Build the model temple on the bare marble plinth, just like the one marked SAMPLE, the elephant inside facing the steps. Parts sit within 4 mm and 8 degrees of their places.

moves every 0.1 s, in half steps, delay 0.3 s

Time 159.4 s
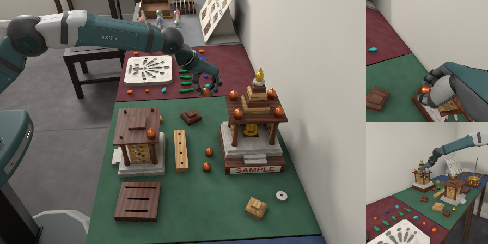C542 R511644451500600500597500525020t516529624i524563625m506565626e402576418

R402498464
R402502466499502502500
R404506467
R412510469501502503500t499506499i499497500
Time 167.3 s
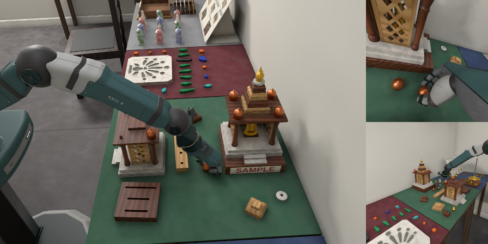C542 R511684404492594532586523455024t515527625i524565626m506568626e411587399

hold
Ri500497499
Rt500505499
hold
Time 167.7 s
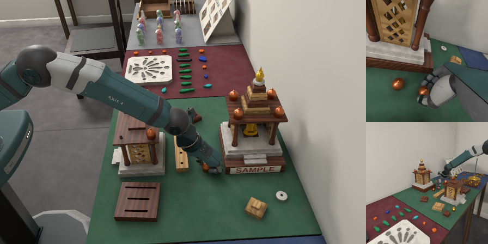C542 R511685404492594532586523455023t515528624i524565625m506567625e411587399

R500496500m500497499
R498478499
R498454499
R495428497t500506499
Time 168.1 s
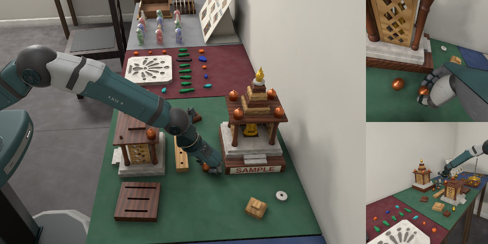C542 R511684404492594532586523455023t515528624i524565625m506567625e411587399

R492406494500502500500
R483396489m500496499
R473394486500502500500i499497500
R460398481500504500500
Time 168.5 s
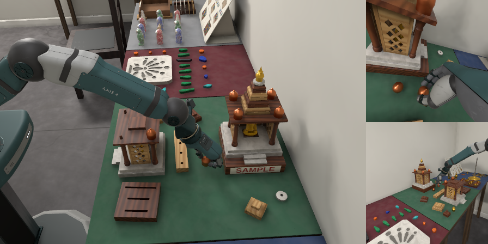C542 R510674403492594532586522455022t515528624i524565625m506567625e408582399

R450404476m500496498
R435418473499504502500
R425434471499506502500
R415454473501506503500
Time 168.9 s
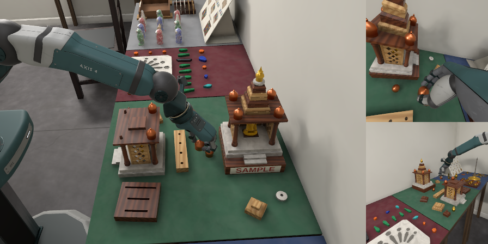C542 R504652400494594532585522452022t515528625i524564626m506566626e398571399

R407470480501506503500
R399484490
R394494503
R391500517499498502500
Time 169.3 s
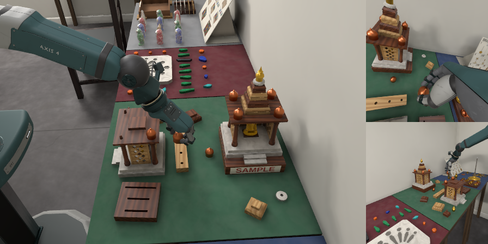C542 R488640394495594533583522449022t515528625i524564626m506566625e383559397

R393504531499496502500
R399506541499492502500
R409510547499490502500
R429514539501492503500
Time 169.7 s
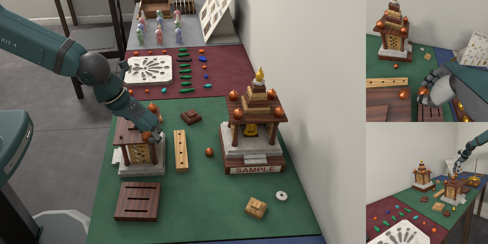C542 R466638395495594532583522449022t515528625i524564626m506566625e364550399

R453518529501494503500
R478512516
R494504508
hold
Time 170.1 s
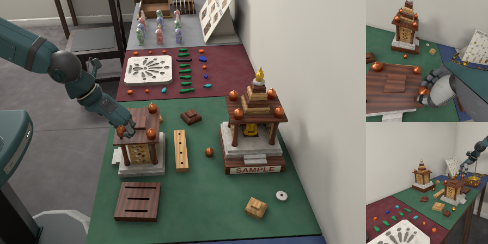C542 R448641403493594532586522453022t515528625i524564626m506566625e347546401

hold
hold
hold
R500500500
hold
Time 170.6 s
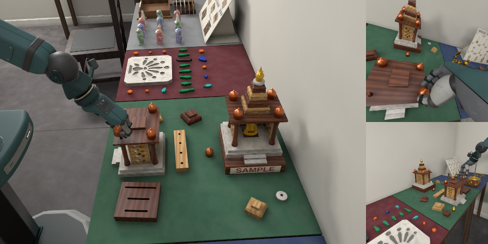C542 R447642405492594532586523454022t515528625i524564626m506566625e345546402

hold
R500494500
R500488500
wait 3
R498510504504508488500
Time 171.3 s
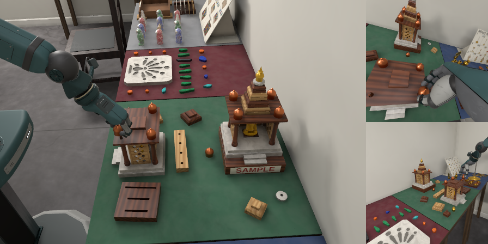C542 R447641405492594532586523454022t515528625i524564626m506566625e345546402

R497520505509516478500
R497522505507512483500
R499520502
R502520501
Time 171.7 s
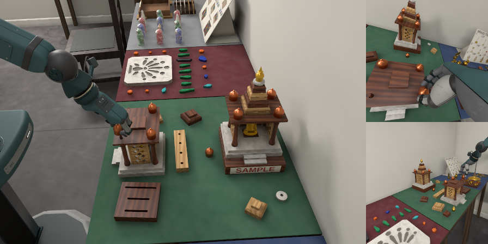C542 R447641405495594533585521453022t515528625i524564626m506566625e344546402

R500520500
hold
R500504500
hold
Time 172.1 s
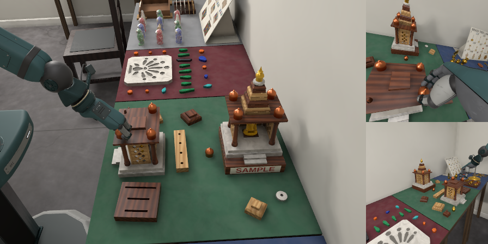C542 R447646406504593536584516449022t515528625i524564626m506566625e344546402

hold
R500500500t500503499i500499499m500498499
Rt501500500i500499500m500499500
Rt500498500i500502500m500502500
Rt500496500i500505500m500505500
Rt500494500i500508500m500507500
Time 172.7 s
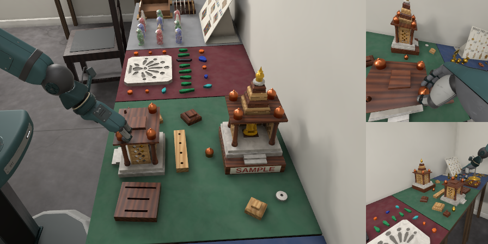C542 R447647406504593536584516449022t515528625i524564625m506566625e345546402

Ri500506500m500506500
Rt500498500m500501500
hold
hold
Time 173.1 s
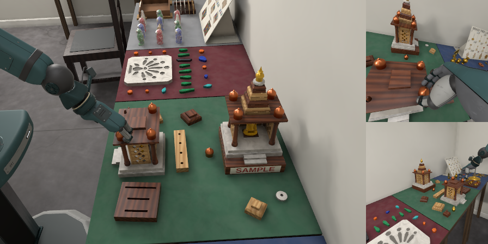C542 R447647406504593536584516449031t515524625i524569625m506571625e345546402

hold
R501480498t500489500i500511500m500511500
R504458500500502500500t500478500i500522500m500522501
R520444501504506502500m500520500
R540444505508510506500
R570462510510514512500
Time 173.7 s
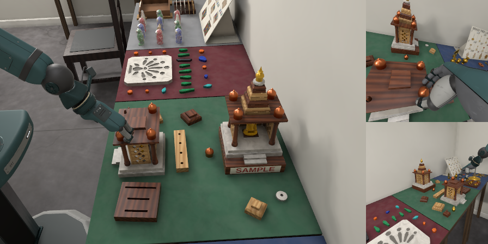C542 R447646406504593536584516449040t515520625i524575626m506574625e344546402

R592482515511516513500
R607496520513516514500
R610500522511518513500
R609502524511518513500
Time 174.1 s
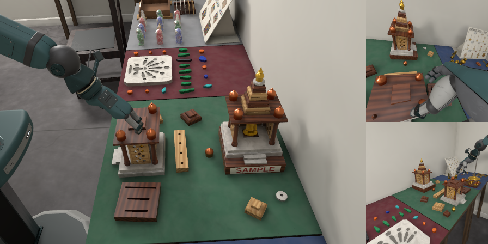C542 R455635407502591540580523444079t515500625i524594626m507594625e348546402

R608504523510518515500
R605512524509520514500
R604524526510520512500
R595540526508520511500
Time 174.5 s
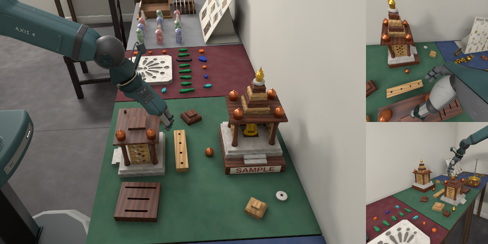C542 R477635412498588548569536437080t515499625i524594626m507594625e371553402

R584554524507520513500
R570572521507520513500
R557586517505520512500
R539596512505522512500
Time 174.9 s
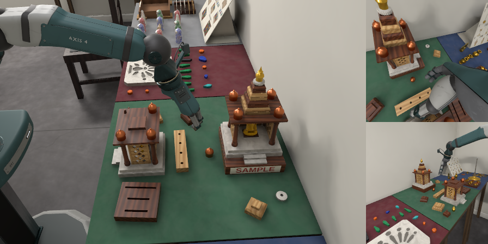C542 R499640417496584554555547431080t515499625i524594626m507594625e394567404

R526596507503520511500
R513578505502512505500
R506556501
R500528500501502498500
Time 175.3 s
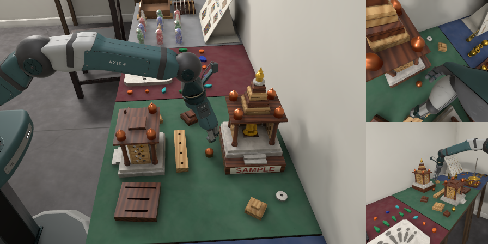C542 R511657421495582557539554426080t515499625i524594626m507594625e411586406

hold
hold
hold
R501524498
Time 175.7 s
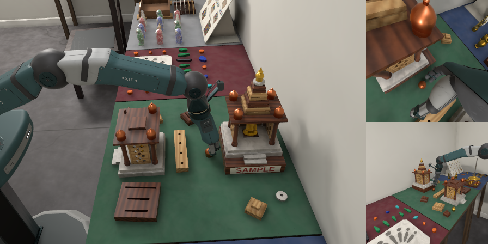C542 R512670422496581558533556424079t515499625i524594626m507594625e415593407

R501546498
R500550500499498502500
R499538502
R497522510500500500500
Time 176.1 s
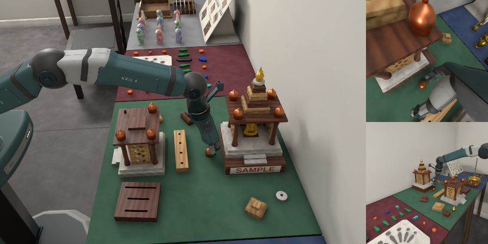C542 R513671422497581558534556424080t515499625i524594626m507594625e415593407

R494508520
R490498531
R487498541
R485498546502500501500
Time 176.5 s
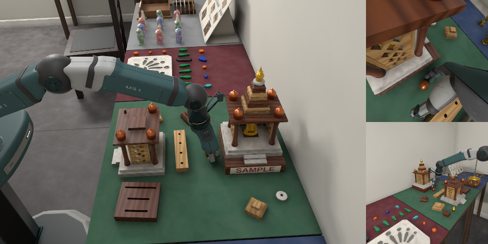C542 R512680423496581558534556424080t515499625i524594626m507594625e416597407

R485500549
R484500551
R484498551
R484498552503500499500
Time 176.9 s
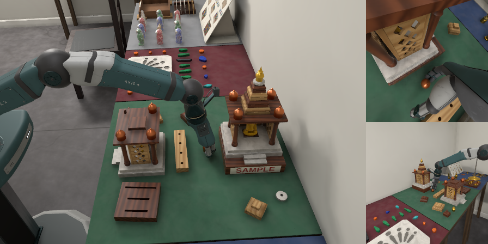C542 R510679430496581559533557425080t515499625i524594625m506594625e415594410

R485498546
R491494525
R499488502
R503482495
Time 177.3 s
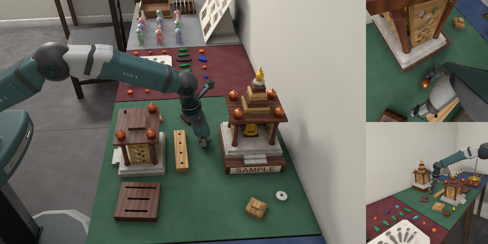C542 R507679441496580560533558425080t515499625i524594625m506595625e413592415

R502478496
hold
R498494499
hold
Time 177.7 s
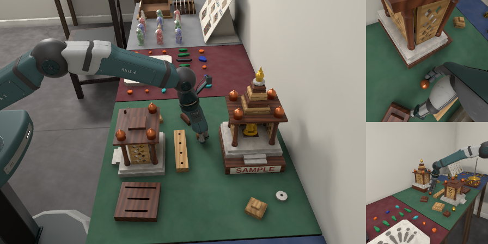C542 R506677444496580560533558426080t515499625i524594625m506594625e412591416

R500500500
R500500500500498500500t500505500i500494500m500494500
R496494498499488497500t500511500i500488500m500488500
R493486496498478492500t500511500i500489500m500488500
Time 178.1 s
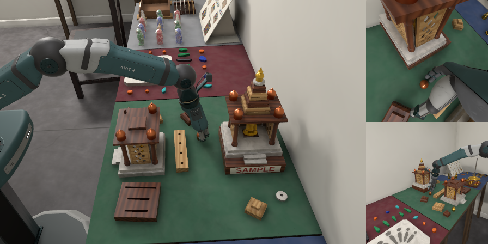C542 R506675443496580560533558426080t515499625i524594625m506594625e412590416

R487484495495468488500t500510500i500489500m500488500
R480488494494460486500t500510500i500489500m500489500
R475490491491454484500t500510500i500495500m500495500
R472490489490450481500t500503500i500495500m500496500
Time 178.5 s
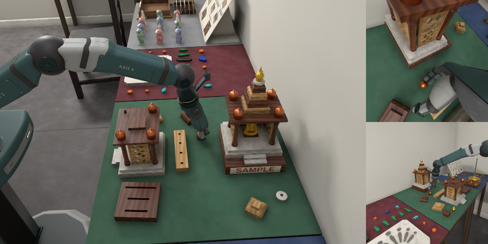C542 R505674443493581559541556428061t515508625i524584626m506584625e411588416

R473492490486448479500t500504499i500495499m500496499
R480494494484446478500t500502500i500497500m500498500
R496498498481442476500t500508498i500496499m500496499
R512500502477440474500t500499500i500501500m500501500
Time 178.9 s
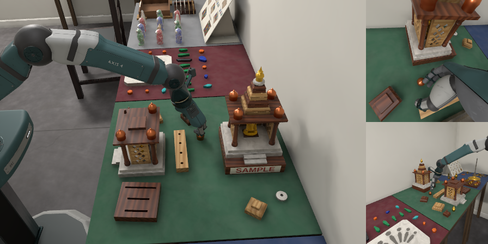C542 R500672441486585550568545443042t515518625i524575626m506575625e405580414

R528502506475440475500t500499500
R537506511473440474500t500498501
R536510510473444474500
R527514510474452477500
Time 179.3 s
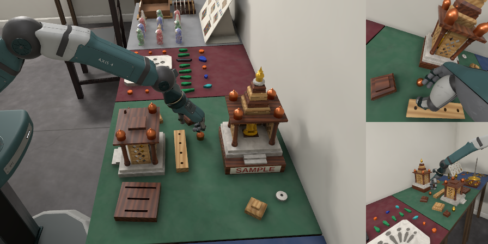C542 R499671440484594531593525472033t515523624i524571625m506571624e402575414

R517514507481462481500
R511514506485474485500
R504510502493486492500
hold
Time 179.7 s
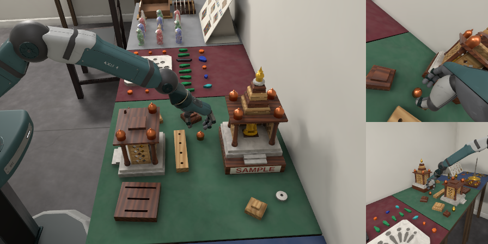C542 R506674441493600507599506508037t515521624i524573625m506573625e404579415

hold
R500498500500500500500
R500504500
R499526502
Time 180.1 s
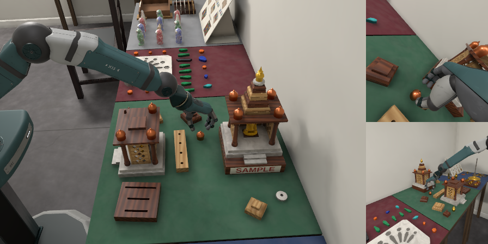C542 R507676441500600500598500521037t515521625i524573625m506573625e405580416

R499548502
R499550502
R500540500
R500522500
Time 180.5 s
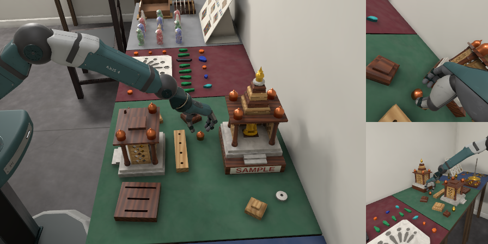C542 R507679441500600500598500521037t515521625i524573625m506573625e405580416

hold
hold
hold
hold
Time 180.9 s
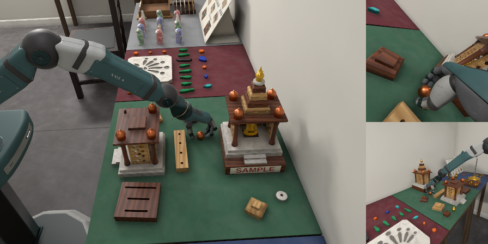C542 R507686441500600500598500521037t515521625i524573625m506573625e408584416

Rt500506500i500496501m500496501
hold
Ri500495500m500496500
Rt500505500i500493500m500494500
Rt500504500i500493500
Rt500504500i500494500m500495500
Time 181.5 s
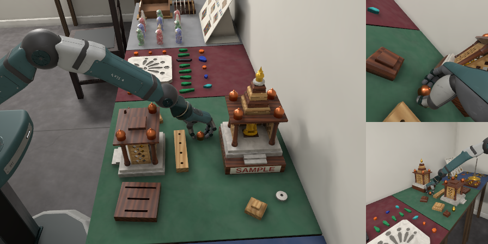C542 R507686441500600500598500521029t515526625i524569626m506570626e408584416

Rt500501499i500498499m500499499
Rt500505498i499497498m500497498
Rt500508498i499497499
hold
hold
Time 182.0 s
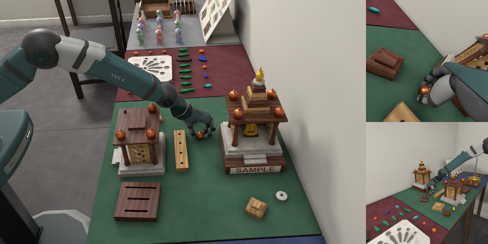C542 R507686441500600500598500521022t515528625i524563626m506566626e408584416

Rt500506499
R500496500m500496499
R500478500
R498456499
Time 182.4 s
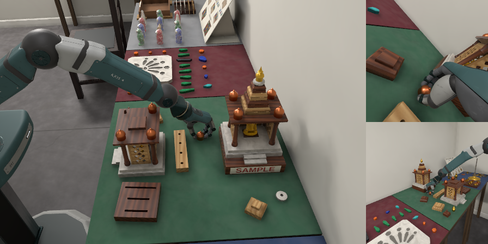C542 R507686441500600500598500521020t515529624i524563626m506566625e408584416

R496428500
R492406502
R485394508500498500500
R476394512499496502500
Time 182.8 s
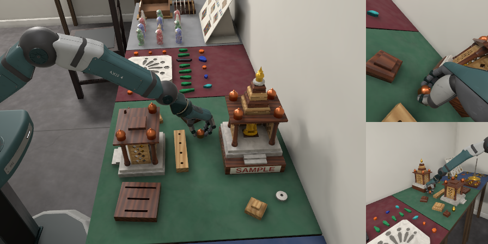C542 R507682441500600500598500521021t515529624i524563626m507566625e407582416

R463398519499496502500
R451406524500494500500
R437418530500492500500
R425432530499492502500
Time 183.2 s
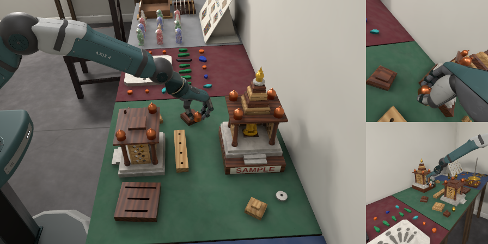C542 R504661443500600500598500522020t515529624i524563626m507566625e398572415

R416450526499492502500
R407466521499492502500
R400482508499494502500
R396492495500496500500
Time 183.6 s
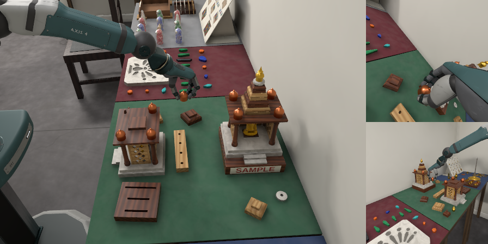C542 R492644448500600500596500527020t515529624i524563626m507566625e385561415

R395500476
R395504463501502503500
R404508451501504503500
R414510448499506502500
